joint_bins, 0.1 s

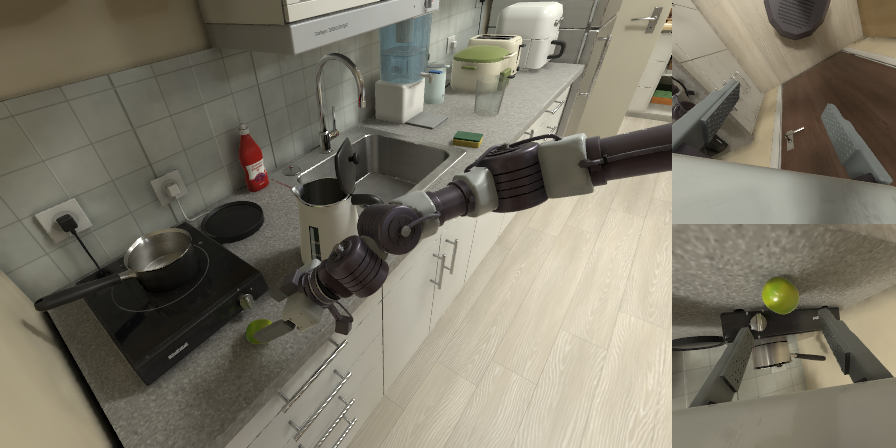R joints 56 37 -59 67 -27 -45 88, 767 -346 987, 74 -20 -65, 26 97 -1, 80. L joints 160 5 -102 104 -58 66 -158, 307 -37 1401, 0 0 -100, 0 100 0, 104. Torso joints 847. Camera 625 64 1495, 0 -79 -61, -99 7 -9

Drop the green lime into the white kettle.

129 122 125 114 136 136 122 197 128 128 128 128 128 128 128 255 128
